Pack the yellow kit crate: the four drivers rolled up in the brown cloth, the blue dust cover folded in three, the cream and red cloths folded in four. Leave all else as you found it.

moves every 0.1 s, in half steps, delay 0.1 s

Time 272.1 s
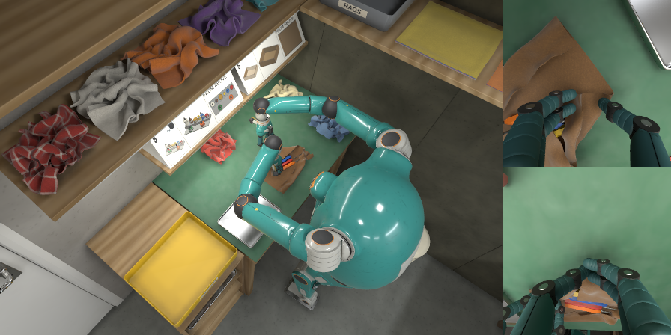C560 R523849486513598483562506578000t500496643i512503644m488508646e590787491 L527854450500600500402500483031t500525645i512477647m488476647e501793379

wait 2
L500502500
Lt500499500i500502500m500502500
L503502500t500496499i500504499m500504499
Lt500495499i500505499m500505499
L504502501t500495499
L504502501i500503499m500503499
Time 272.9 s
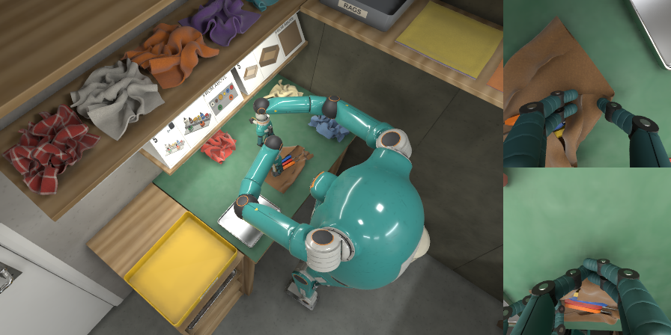C560 R523849486513598483562506578000t500496643i512503644m488508646e590787491 L527854450500600500402500483025t500522645i512479646m488479646e502793379

L504502501t500497500i500503500m500503500
hold
L504502501t500498500i500502500m500502500
Lt500497500i500503500m500503500
L504502501
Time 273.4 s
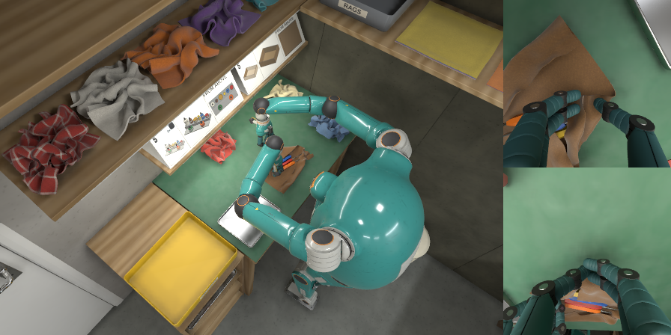C560 R523849486513598483562506578000t500496643i512503644m488508646e590787491 L528855450500600500402500483017t500518644i512483646m488483646e502793380

hold
L504500501t500497499i500503499m500503499
hold
Lm500502500
hold
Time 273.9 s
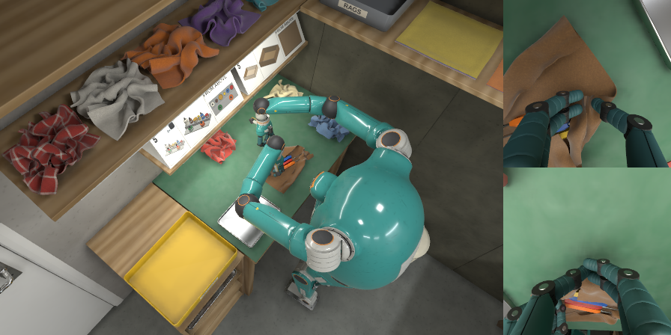C560 R523849486513598483562506578000t500496643i512503644m488508646e590787491 L529855450500600500402500483010t500514644i512487645m488487645e502794380

Lt500499500i500501500
L500502500m500501500
L500500500t500498500i500502500m500502499
hold
L500498500t500498500i500502500
Lm500502500
Lt500498500
Li500502500m500502500
Lm500502500
Lt500499500i500502500
Lt500498500m500502500
Li500502500
Lm500502500
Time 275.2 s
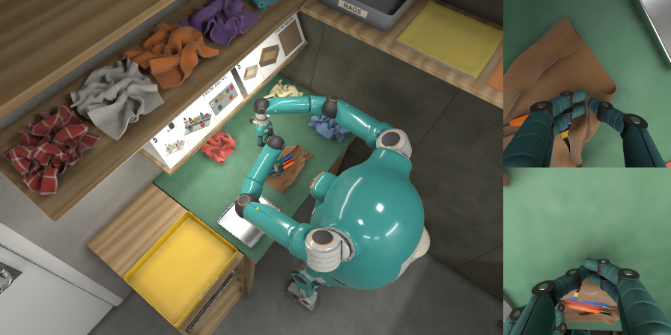C560 R523849486513598483562506578000t500496643i512503644m488508646e590787491 L529855450500600500402500483001t500509643i512492645m488491645e502793380

Lt500498500i500502500
Lm500502500
Li500502499
Lt500494497i500505498m500505498
Lt500489494i500509496m500509496
Lt500488494i500510496m500510496
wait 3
L500498500
L500494500
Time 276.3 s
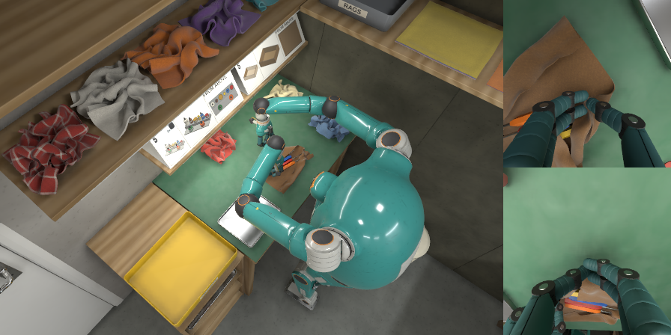C560 R523849486513598483562506578000t500496643i512503644m488508646e590787491 L529855450500600500402500483000t500507643i512494645m488494645e502793380

L497490500498502499500
L497488500498504499500
L499488502
L499488502500502500500
L497490500500506500500
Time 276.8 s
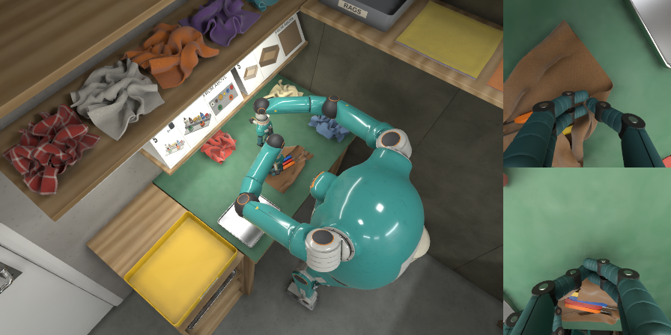C560 R523849486513598483562506578000t500496643i512503644m488508646e590787491 L529852450500600500401500484000t500507643i512494645m488494645e502792381

L494490498500512500500
L493490500500514500500
L493492500500514500500
L493492500500512500500
L493492500500510500500
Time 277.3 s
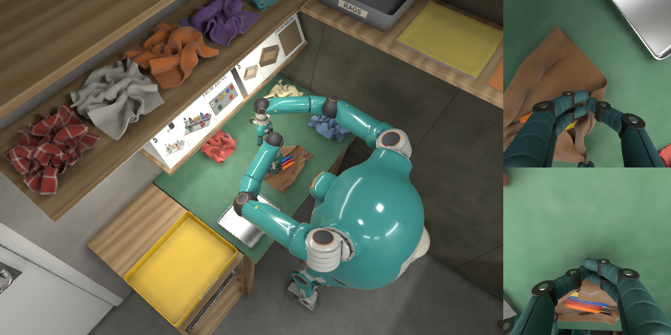C560 R523849486513598483562506578000t500496643i512503644m488508646e590787491 L527850450500600500400500494000t500507643i512494645m488494645e501790381

L490492500500510500500
L490494500500510500500
L490496500500510500500
hold
L498498499
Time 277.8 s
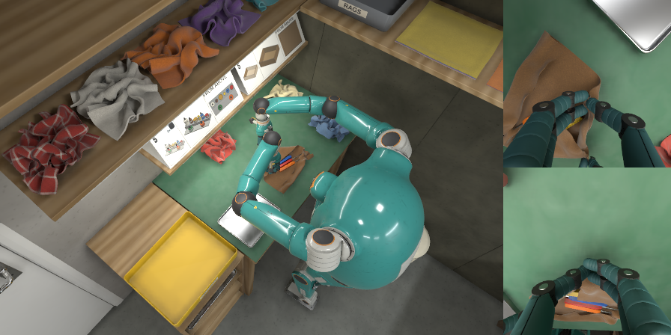C560 R523849486513598483562506578000t500496643i512503644m488508646e590787491 L525848450500600500400500504000t500507643i512494645m488494645e500788380

hold
hold
L496500502500506500500
L490500503500514500500
L485500504500522500500
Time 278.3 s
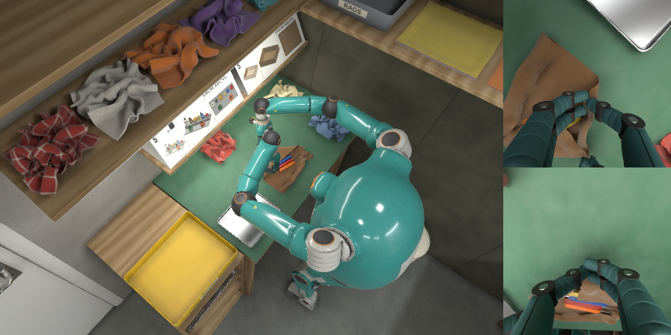C560 R523849486513598483562506578000t500496643i512503644m488508646e590787491 L524847450500600500400500506000t500507643i512494645m488494645e500788380

L480498503500528500500
L479496505500530500500
L478498506500530500500
L478498506500532500500
L478498504502532501500
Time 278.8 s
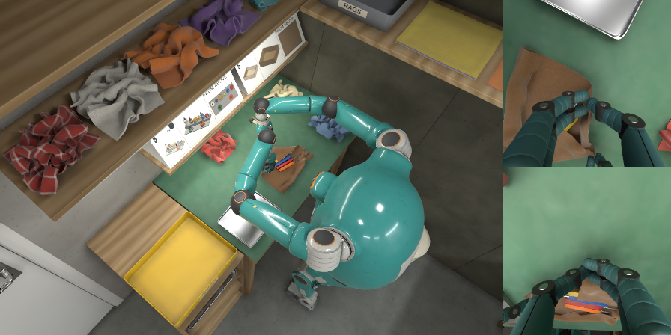C560 R523849486513598483562506578000t500496643i512503644m488508646e590787491 L519847451500600499405500531000t500507643i512494645m488494645e499786380

L478498504502530501500
L478498504500530500500
L479498505500530500500
L479498505500528500500
L482498504500524500500
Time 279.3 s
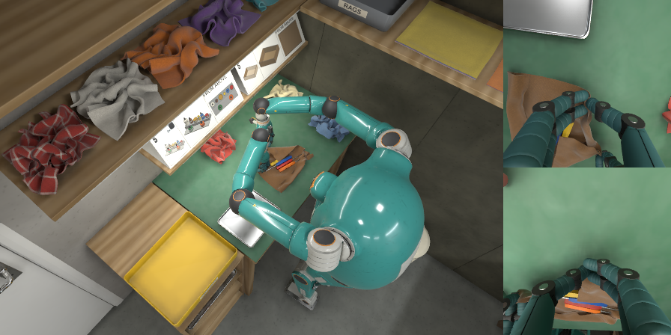C560 R523849486513598483562506578000t500496643i512503644m488508646e590787491 L513846452500600500418500557000t500507643i512494645m488494645e498783380

L488498503500518500500
L494498501
hold
hold
hold
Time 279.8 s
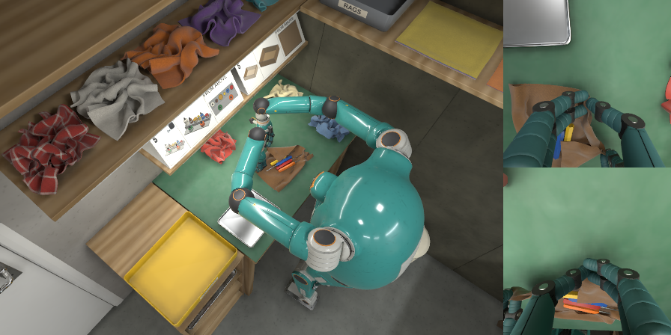C560 R523849486513598483562506578000t500496643i512503644m488508646e590787491 L511846453500600500426500568000t500507643i512494645m488494645e497782380

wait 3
Rt500504497i500499499m500493497
Rt500494501i500507502m500502500
Rt500487502i500513502m500509500
Rt500486503i500513503m500510501
Rt500490502
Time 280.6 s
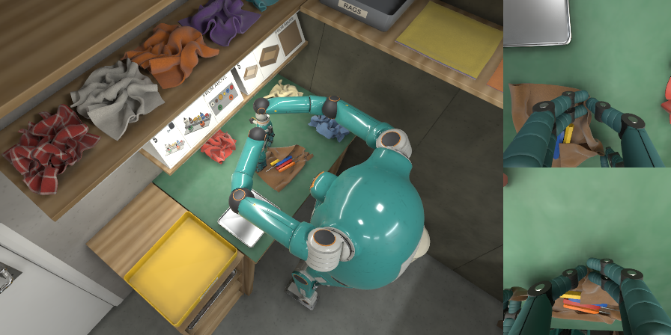C560 R523849486513598483562506578005t500488644i512510645m488511646e590787491 L511846453500600500426500568000t500507643i512494645m488494645e497782380

hold
Rt500499500i500502500
hold
hold
hold
R501490498502502501500t500499500i500501500m500501500
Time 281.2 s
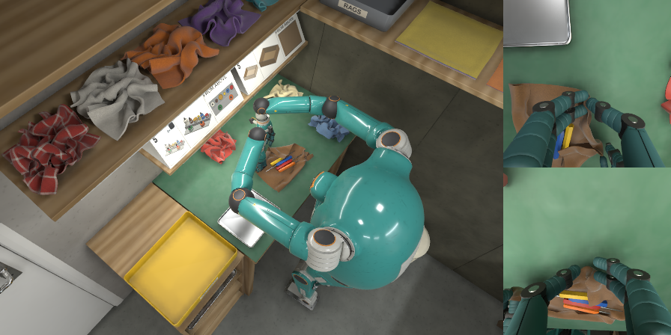C560 R523849486513598483562506578018t500482645i512517647m488517647e590787491 L511846453500600500426500568000t500507643i512494645m488494645e497782380

R504478498506506502500t500496500i500504500m500504500
R510472497511512505500t500495500i500505500m500505500
R516474492513518507500i500504500m500504500
R528484485514520508500t500496500i500504500m500504500
R538496478514522508500t500496500i500504500m500504500
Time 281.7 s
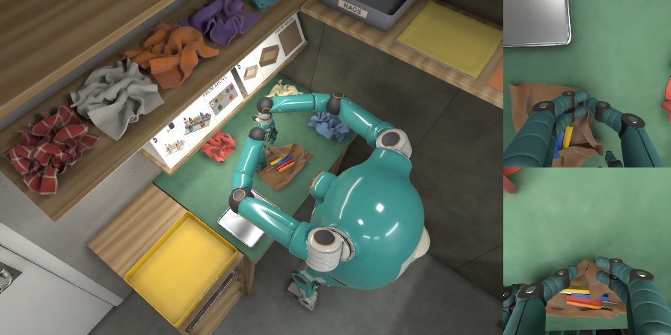C560 R525844486508599489568502573026t500478645i512521647m488521647e595785495 L511846453500600500426500568000t500507643i512494645m488494645e497782380

R544502473511520505500
R543502472508518506500t500497500i500503500m500503500
R534500477506514505500
R524502483503508502500
R513502492502504501500
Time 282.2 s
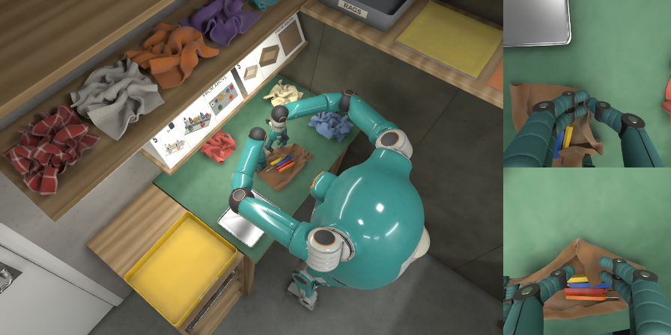C560 R536844479501600499580500560035t500473645i512525647m488525647e607786499 L511846453500600500426500568000t500507643i512494645m488494645e497782380

hold
hold
hold
hold
R500502500500498500500
R504504501
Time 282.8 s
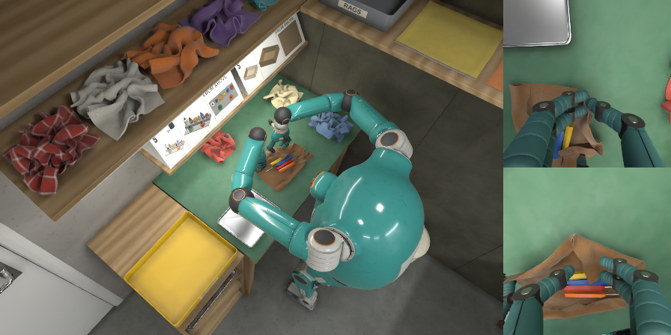C560 R537844478500600500581500559036t500473645i512526647m488526647e608786500 L511846453500600500426500568000t500507643i512494645m488494645e497782380

R509508501500496500500t500501500
R509508501500494500500
R508508503
R508508503501496498500
R509508501501494498500i500499500m500499500
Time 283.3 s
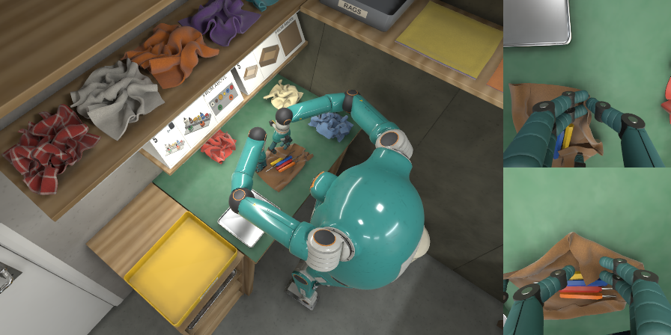C560 R539846479500600500579500562035t500474645i512526647m488526647e610787500 L511846453500600500426500568000t500507643i512494645m488494645e497782380

R507508500500494500500
R506510502500496500500
R506510502500494500500
R506510502500494500500
R506510502500494500500
